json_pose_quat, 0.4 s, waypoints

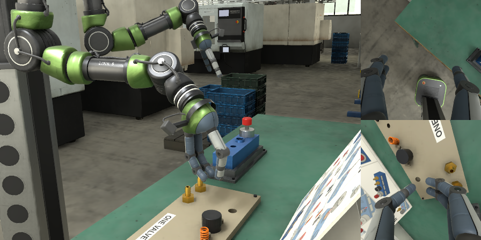R 437 -409 94, 22 -21 -95, -57 77 -30, 20, tips 0 -19 146, 12 18 147, -12 18 147. L 507 236 219, 37 7 -93, 8 -100 -4, 126, tips 0 75 145, 12 -74 147, -12 -74 147. Base. Camera 376 -1107 397, 0 97 -26, 100 -1 -3
{"right": {"position": [0.437, -0.409, 0.094], "rotation": [0.071, -0.314, 0.937, -0.134], "gripper": 0.020, "thumb": [0.000, -0.019, 0.146], "index": [0.012, 0.018, 0.147], "middle": [-0.012, 0.018, 0.147]}, "left": {"position": [0.507, 0.236, 0.219], "rotation": [0.029, -0.981, -0.037, -0.190], "gripper": 0.126, "thumb": [0.000, 0.075, 0.145], "index": [0.012, -0.074, 0.147], "middle": [-0.012, -0.074, 0.147]}, "base": [0.000, 0.000, 0.000]}

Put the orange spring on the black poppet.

{"right": {"position": [0.401, -0.525, 0.078], "rotation": [0.075, -0.324, 0.932, -0.143]}}
